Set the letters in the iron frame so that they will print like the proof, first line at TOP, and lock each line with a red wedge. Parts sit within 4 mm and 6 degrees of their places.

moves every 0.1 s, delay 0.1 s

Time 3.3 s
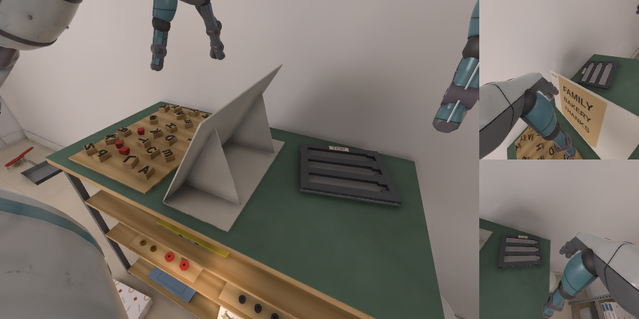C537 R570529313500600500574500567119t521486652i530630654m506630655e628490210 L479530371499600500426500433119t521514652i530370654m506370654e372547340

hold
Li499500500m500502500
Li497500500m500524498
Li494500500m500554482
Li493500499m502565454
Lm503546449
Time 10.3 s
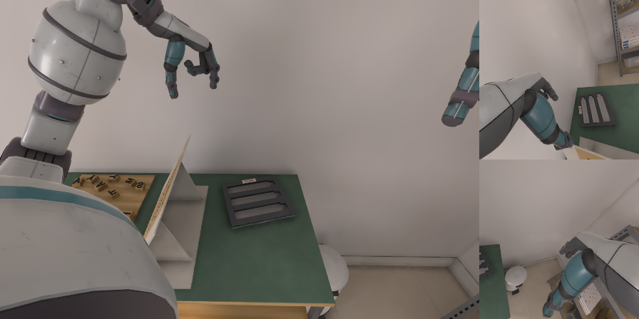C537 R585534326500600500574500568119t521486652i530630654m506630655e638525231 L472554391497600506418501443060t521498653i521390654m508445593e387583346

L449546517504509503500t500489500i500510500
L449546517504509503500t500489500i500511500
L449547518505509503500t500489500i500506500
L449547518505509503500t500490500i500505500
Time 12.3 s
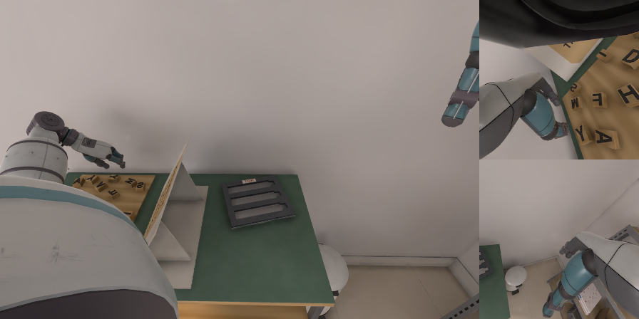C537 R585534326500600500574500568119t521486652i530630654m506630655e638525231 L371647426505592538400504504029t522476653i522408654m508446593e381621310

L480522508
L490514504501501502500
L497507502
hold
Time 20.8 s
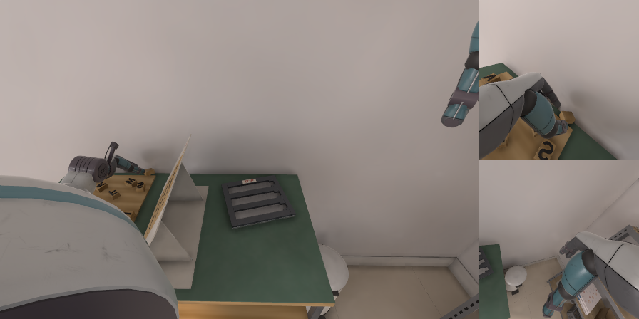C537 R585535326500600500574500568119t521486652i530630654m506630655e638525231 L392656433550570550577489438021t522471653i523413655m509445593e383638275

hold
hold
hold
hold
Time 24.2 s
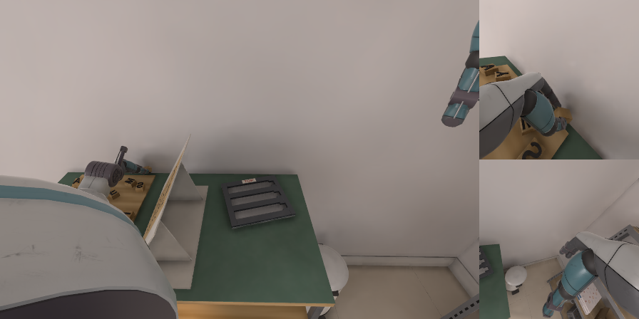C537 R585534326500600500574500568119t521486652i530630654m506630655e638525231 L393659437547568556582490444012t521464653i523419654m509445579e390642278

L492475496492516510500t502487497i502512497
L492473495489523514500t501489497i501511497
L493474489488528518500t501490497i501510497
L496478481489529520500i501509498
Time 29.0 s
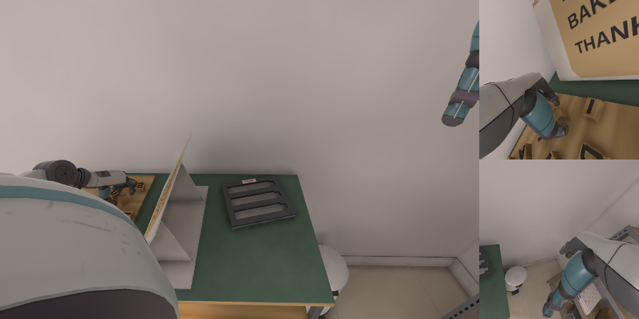C537 R585534326500600500574500568119t521486652i530630654m506630655e638525231 L390661396498599513433508426029t521476653i522407655m509445592e347586265

L495503509473501474500
L494505508473501475500
L494506507474500476500
L495505506477500479500e518508549
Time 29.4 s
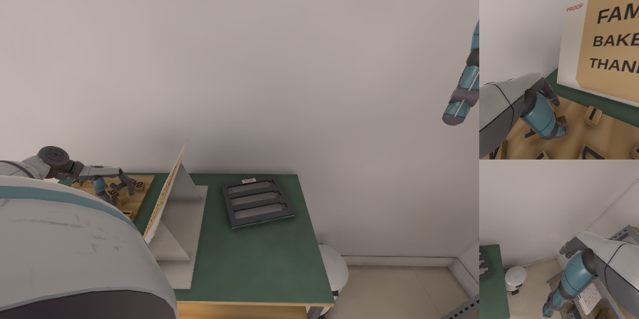C537 R585534326500600500574500568119t521486652i530630654m506630655e638525231 L389662397533591477434505425030t521476653i522407655m509445592e352592283

L497504504483500484500
L498503502488501490500
hold
L500500500497500499500
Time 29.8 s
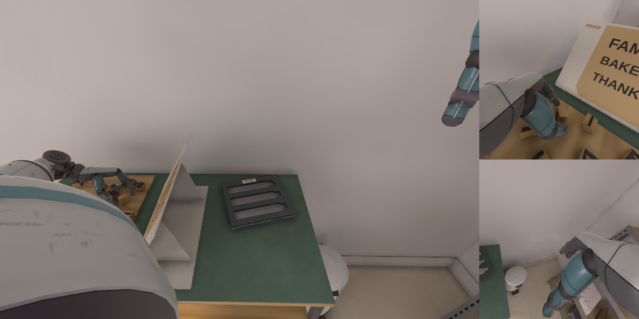C537 R585535326500600500574500568119t521486652i530630654m506630655e638525231 L389663398554572456435502424030t521476653i522407655m509445592e358596298

hold
L500500500500500500500
L500501500
hold
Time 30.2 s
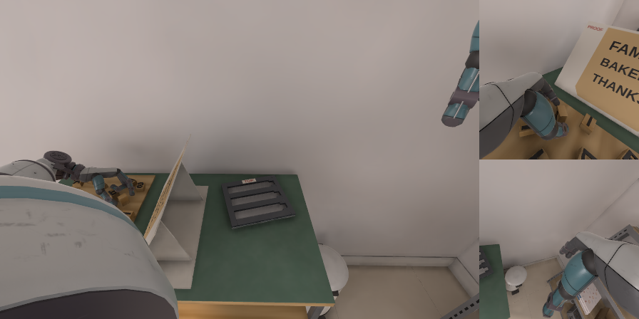C537 R585534326500600500574500568119t521486652i530630654m506630655e638525231 L389663398554570454435501424030t521476653i522407655m509445592e359596300

hold
L499500500500502501500t500498500i500502500
L499500501500503501500t500495500i500505500
L499500501500503500500t500492500i501508500
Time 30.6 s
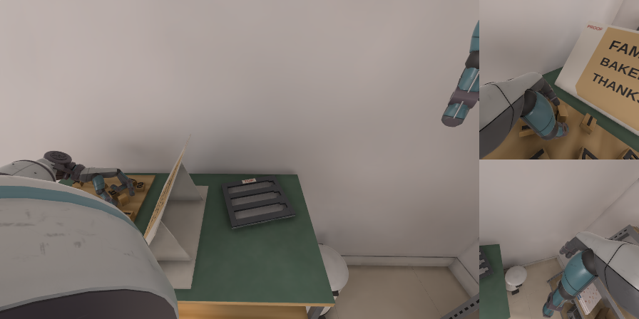C537 R585534326500600500574500568119t521486652i530630654m506630655e638525231 L388663398554571454434501425029t521476653i522408655m509445592e359596300

Lt500490500i501506500
L500500500t500496500i501506500
Lt500496500i501505500
Lt500497499i500504499
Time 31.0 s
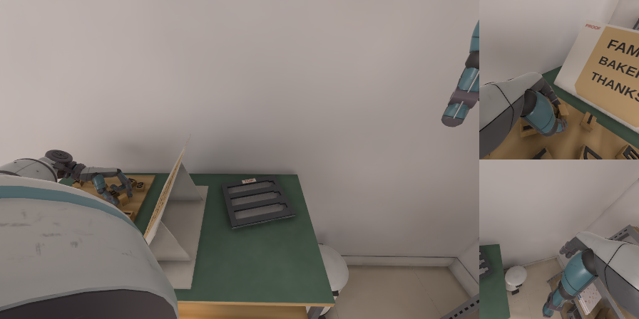C537 R585534326500600500574500568119t521486652i530630654m506630655e638525231 L388663398552571453432501426016t522467653i523416655m509445592e360596302

Lt500489497i501511497m500500497
Lt501483495i502517495m500501496
Lt502483495m500500496
L500498500t502484496m500500496
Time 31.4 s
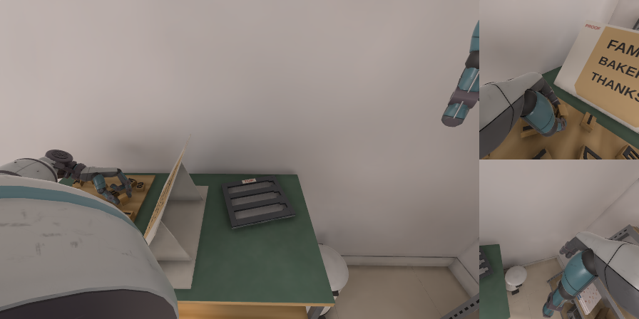C537 R585534326500600500574500568119t521486652i530630654m506630655e638525231 L388663398552571453432501426011t521464653i523419654m509446590e360596302

L500496500501500501500t502485496m500500496
L501493499503500503500m500500496
L501491498505500506500t502486496i502515496m500500496
L503490497511500512500i502514497m500500496e484486473
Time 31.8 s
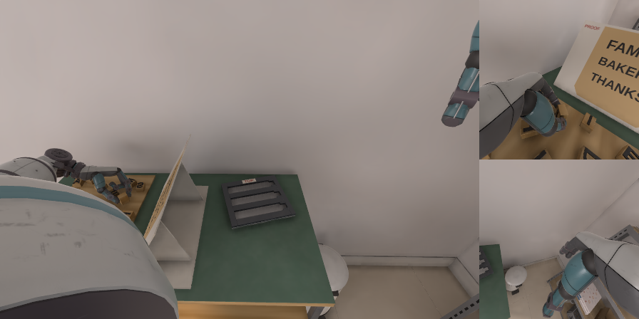C537 R585534326500600500574500568119t521486652i530630654m506630655e638525231 L388662398551572454432501426011t521464653i523419654m509445585e359595301

L504493495518499519500t502487497m500500496e479483460
L506494493524499525500i502513496e477481449
L506495492527499528500t501489497i502512496m500499498e479480446
L507497492528500530500t501490498i501510497
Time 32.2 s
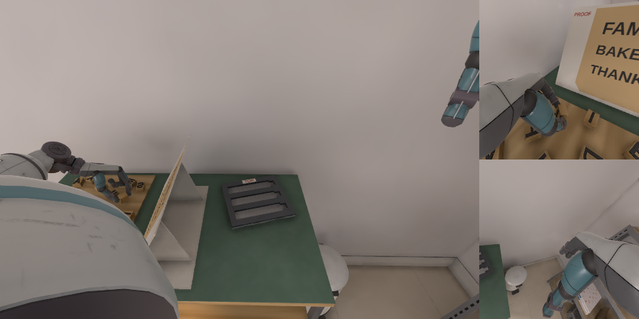C537 R585534326500600500574500568119t521486652i530630654m506630655e638525231 L389660397531591472432500426011t521464653i523419655m509445580e351589287

L507499493528500529500m500499499
L507501493524500525500t502488497i502512497
L505503494521500521500t502487497e492480475
L505504495519500518500i502513497e498499476
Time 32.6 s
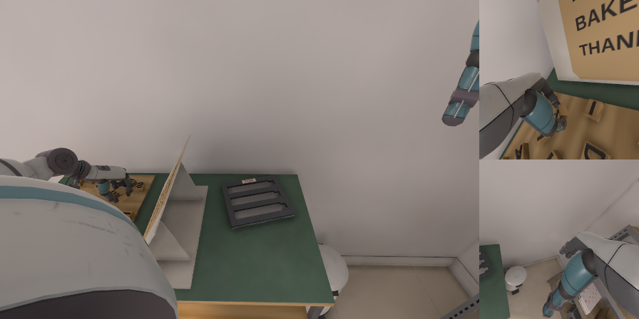C537 R585534326500600500574500568119t521486652i530630654m506630655e638525231 L390659396493600507432500427012t521465653i523419654m509444579e345579270

L505506495518500518500e510538466
L505507495518500519500e521566460
L505507495518500519500t501488497i501512497e528570461
L504508495516500518500t501489497i501511497e528559466
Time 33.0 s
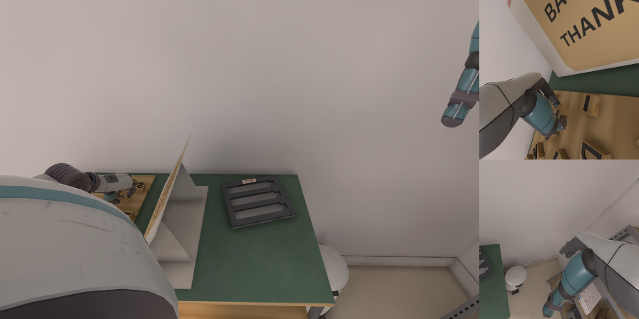C537 R585534326500600500574500568119t521486652i530630654m506630655e638525231 L391661395468590531432501427012t521464653i523419654m509444579e349590257

L504506497514500515500t501490498i501510498e528550472
L503506498510500511500e522536479
L502504498507500507500t501491498e515522487
Li501509498e507510493
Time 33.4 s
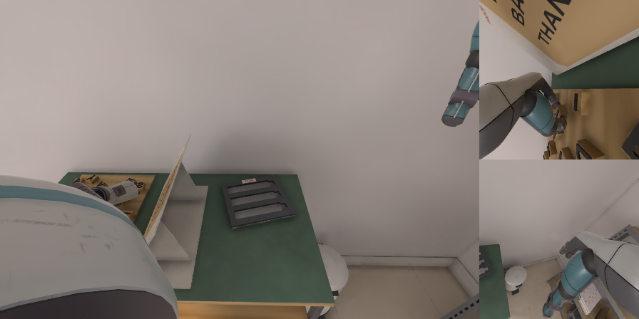C537 R585534326500600500574500568119t521486652i530630654m506630655e638525231 L392662395451574547431501427012t521464653i523419655m509444579e359610246

L500501500501500502500t501493498i501507498
Lt501494498i501506498
L500501500t501495499
Lt501493499i501507499
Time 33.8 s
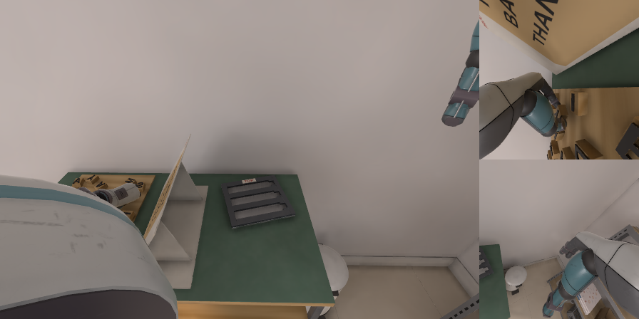C537 R585534326500600500574500568119t521486652i530630654m506630655e638525231 L392663395448570549431501427013t521465653i523419655m509444579e361613245

Lt501488497i501511497m500500501
L500500500500500499500t501485496i502514496
L499502500499500498500t501487497i502513497
L499505501499500497500i502512497m500500499
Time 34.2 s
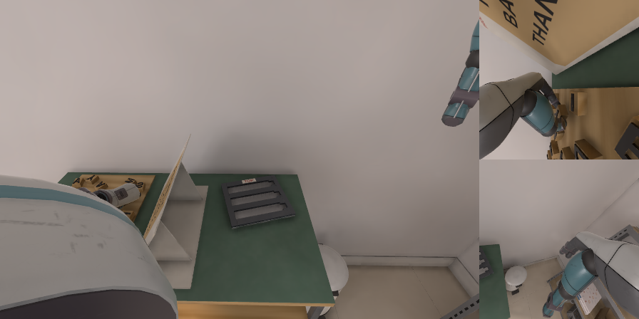C537 R585534326500600500574500568119t521486652i530630654m506630655e638525231 L392663394449570549431501427012t521464653i523420654m509444579e361613244

L499505501499500498500t502488497
L500504500t501492498i501508498
L500502500t500498500i500502500m500500501
Lt500501500i500499500
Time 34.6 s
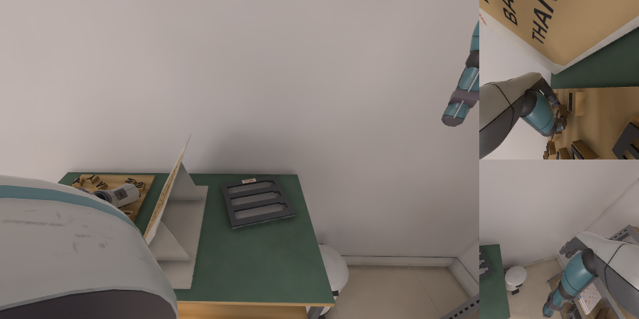C537 R585534326500600500574500568119t521486652i530630654m506630655e638525231 L392664395451572548431502427012t521464653i523419655m509444578e360612245

hold
Lt500501500
Li500499500
Lt500503500i499497500
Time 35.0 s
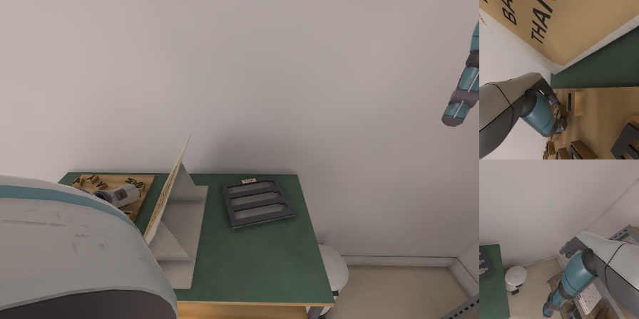C537 R585534326500600500574500568119t521486652i530630654m506630655e638525231 L392665395451572548431502427015t521466653i523418655m509444580e360612245

Lt500504500i499495500
Li499497500m500501503
Lm500501507
L500499500m500502509
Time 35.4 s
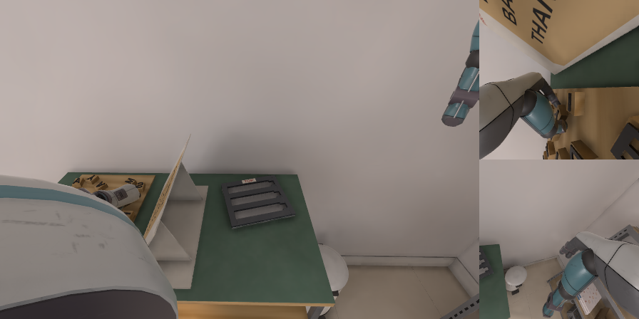C537 R585534326500600500574500568119t521486652i530630654m506630655e638525231 L392665395451572548431502427021t521470653i522413655m509444580e360612245

L500496500t500504500i499496500m500500507
L500492500t500505500i499495500m499500506
L500487500m499500503
L500485500499498500500m500500502
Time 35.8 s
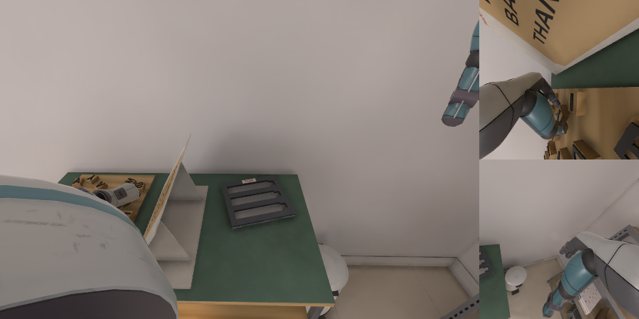C537 R585534326500600500574500568119t521486652i530630654m506630655e638525231 L392663395451572548431502427025t521473653i522410655m509446590e360611245

L500488500498494498500m500500501
L501493501497488495500
L501494503494477490500
L500492505492467486500
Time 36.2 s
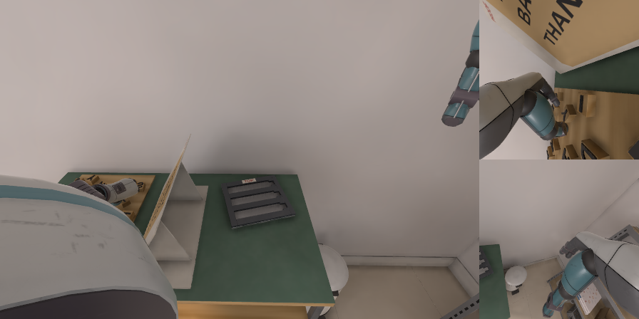C537 R585534326500600500574500568119t521486652i530630654m506630655e638525231 L392659395449575543437502422028t521475653i522408655m508446592e361613247

L500489506492459482500e539550537
L499489506494455479500e543547541
L497489506498453478500e546545540
L495492505501453478500
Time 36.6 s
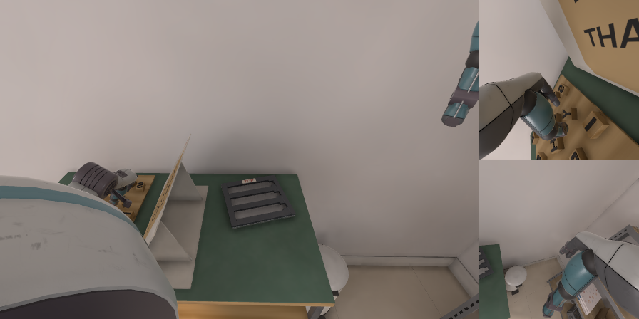C537 R585534326500600500574500568119t521486652i530630654m506630655e638525231 L391656395456589510485504401028t521475653i522408655m508446592e375632259

L494498504504454479500
L495502504507456481500
L496506501508462485500
L498507500508470490500
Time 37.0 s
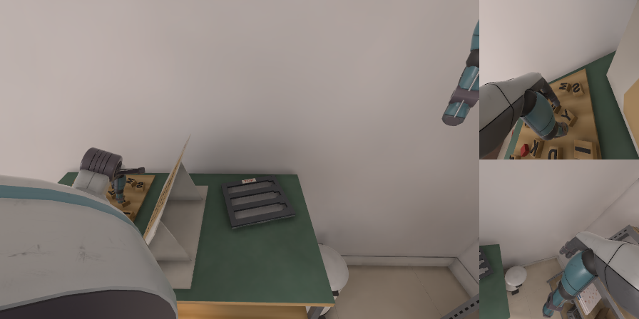C537 R585534326500600500574500568119t521486652i530630654m506630655e638525231 L390654396485599496547504412028t521475653i522408655m508446592e395648271

L499505499506479494500
L500503499504487497500
L500501500502494499500
hold
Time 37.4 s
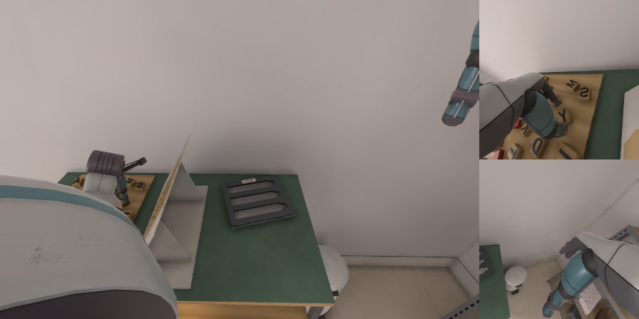C537 R585534326500600500574500568119t521486652i530630654m506630655e638525231 L390656396497600502573504432028t521475653i522408655m508446592e408655274

hold
L499501500
L497502500
L496505500499501501500
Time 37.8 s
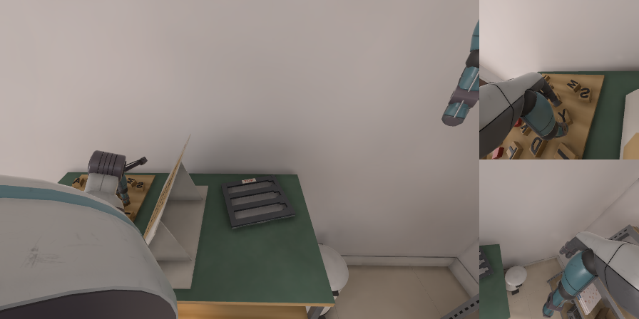C537 R585534326500600500574500568119t521486652i530630654m506630655e638525231 L390657396497600503574504433028t521475653i522408655m508446592e409655274

L497510501
L499515501t500498500i500503500
L500515500t501495500i501506500
L500512499i501506500
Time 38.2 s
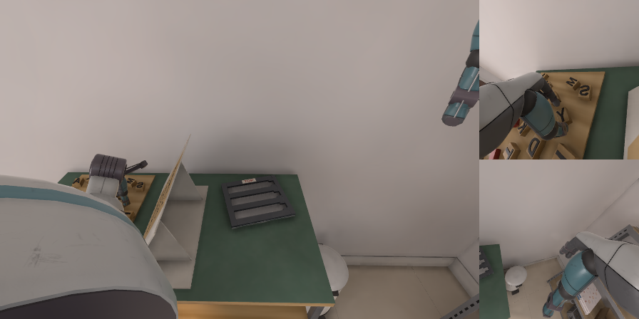C537 R585534326500600500574500568119t521486652i530630654m506630655e638525231 L389661396496600502573504432026t521474653i522409655m508446592e409655273

L500507500t500496500i501506500e499499496
Lt500501500i500502500
Lt500491498i501511497m500500499
Lt502482496i503519495m500500496
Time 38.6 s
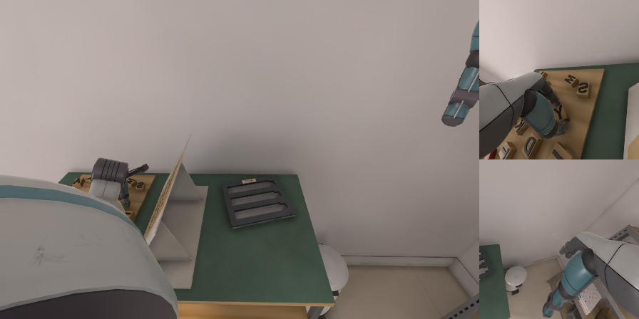C537 R585534326500600500574500568119t521486652i530630654m506630655e638525231 L389664397496600502573504432021t521472653i523414655m508446592e409656271

Lt502479495i503521494
Li503519495m500500496e492496499
L500499500m500500496e478489497
Lm500500496e466482495
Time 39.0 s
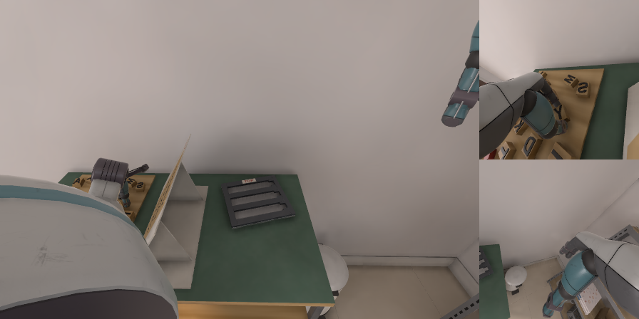C537 R585534326500600500574500568119t521486652i530630654m506630655e638525231 L389664397496600502573504432019t521470653i523416654m508446587e408655271

Lt502482496i502518496m500500496e462479495
Li502517496m500500496e463477496
L499500500t502483496m500500496e464476497
Lt501484497i502515496m500500497e465474498
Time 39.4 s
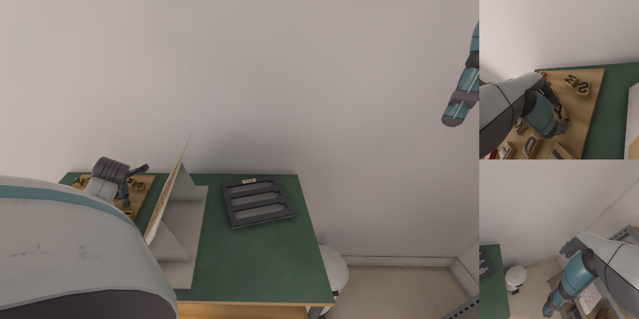C537 R585534326500600500574500568119t521486652i530630654m506630655e638526231 L389664397496600502573504432019t521470653i523416655m509446582e394647269

Lt501486497i502514496m500499498e466473500
L500499500i502513497m500499498e467472501
Lt502487497i502512497m500499499e468471502
Lt502486497i502513497e477478502
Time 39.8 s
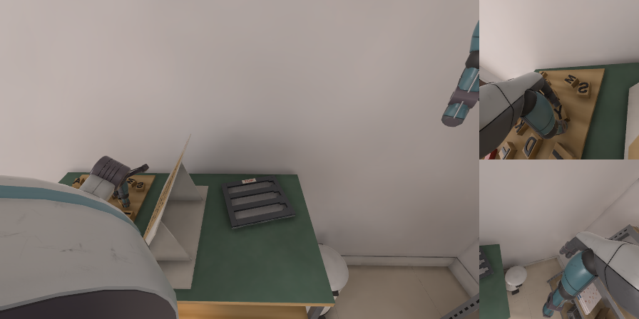C537 R585534326500600500574500568119t521486652i530630654m506630655e638525231 L389664396496600502573504432020t521471653i523416655m509445579e381637268

hold
Lt501485497i502514497
hold
hold
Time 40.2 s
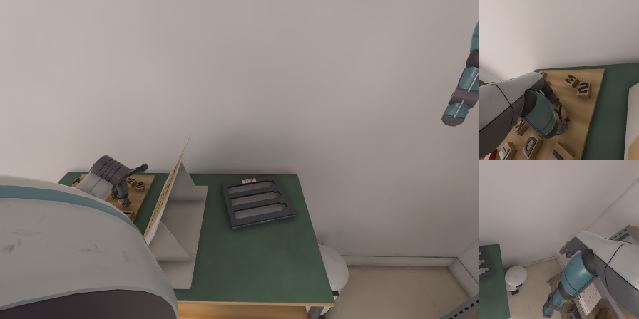C537 R585534326500600500574500568119t521486652i530630654m506630655e638525231 L389663396496600502573504432020t522470653i523416655m509445579e375631268

hold
L499492500t502487497i502513497
L501482500
L507466501500501500500
L515453503500503500500e492488518
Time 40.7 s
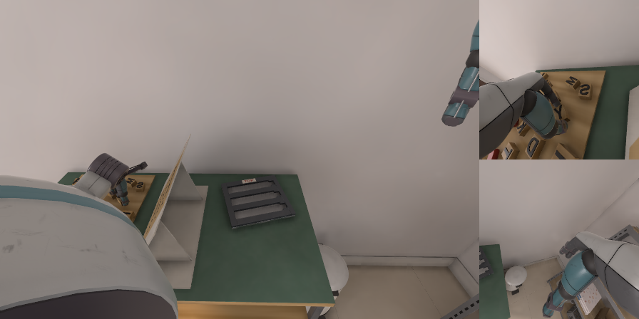C537 R585534326500600500574500568119t521486652i530630654m506630655e638525231 L389660396496600502573504432020t522470653i523415655m509445579e374630269

L527445505500505500500e492485528
L537444506499506500500e495486536
L545446507499506500500e499487543
L548446508499506500500e502486548
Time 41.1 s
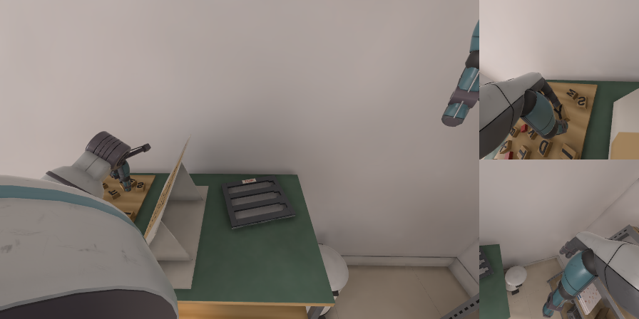C537 R585534326500600500574500568119t521486652i530630654m506630655e638525231 L399641398497600503569504428020t522470653i523415655m509445579e372626279

L548447508499506500500e504483551
L548447507499506500500e505481553
L547446507500507499500e497464554
L547446507500507499500e485439554
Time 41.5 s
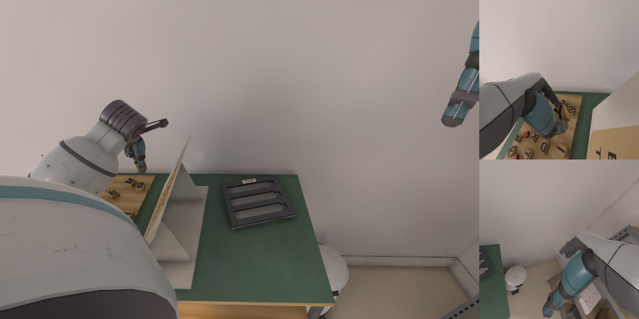C537 R585534326500600500574500568119t521486652i530630654m506630655e638525231 L417620401496600503563504423020t522470653i523415655m509445579e373620298

L548446507499507500500e479418554
L550448507499506500500e485414553
L554452506499506499500e502429553
L558458504500506499500e516445551
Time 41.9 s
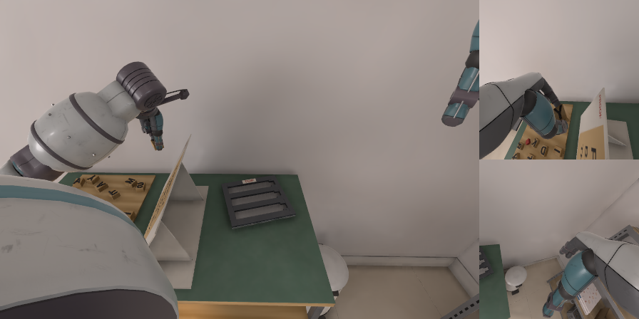C537 R585534326500600500574500568119t521486652i530630654m506630655e638525231 L437599404496600503556504417020t522470653i523415655m509445579e367592319

L563467503500507499500e524452549
L565481501500507500500e523449544
L561507502499507500500
L554531503500506499500
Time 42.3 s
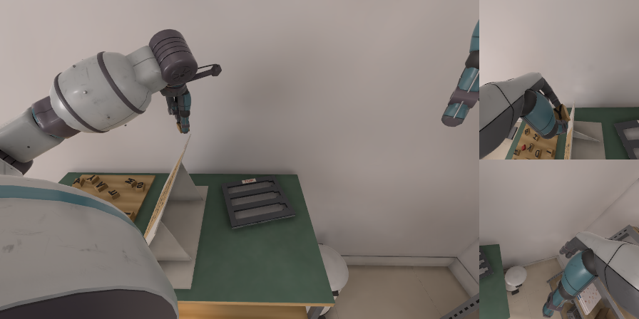C537 R585534326500600500574500567119t521486652i530630654m506630655e638525231 L461585405497600503548504413020t522470653i523415655m509445579e374569339

L543551506500506499500
L534562508500506499500
L527566509500507499500
L524568509500507498500
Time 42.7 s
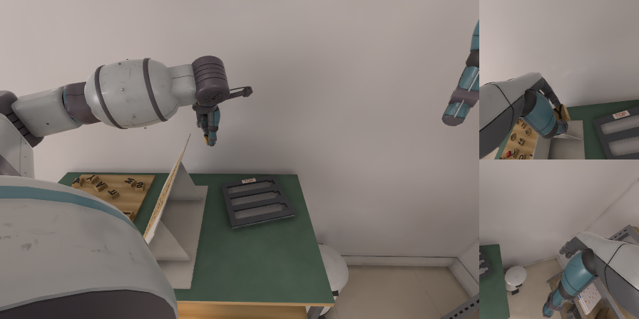C537 R585534326500600500574500567119t521486652i530630654m506630655e638525231 L479602407496600503541504409020t522470653i523415655m509445579e381556348

L523568508500507498500
L523567509501506498500
L523566509501506499500
L521564508500506499500e543475525
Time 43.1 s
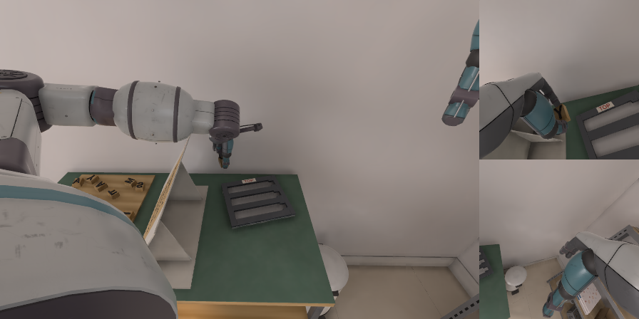C537 R585534326500600500574500567119t521486652i530630654m506630655e638525231 L489628410498600503533503405020t522470653i523415655m509445579e390546356

L517557506500505499500e539488521
L512547504500504499500e530495516
L506532503
L501521501
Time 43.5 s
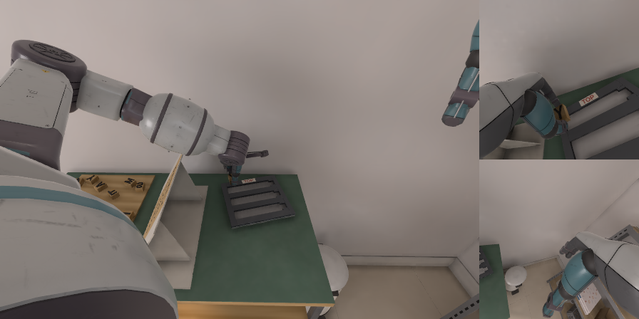C537 R585534326500600500574500567119t521486652i530630654m506630655e637525231 L496651413498600503526503404020t522470653i523415655m509445579e406539365

L499510500
hold
hold
L497506499500501500500
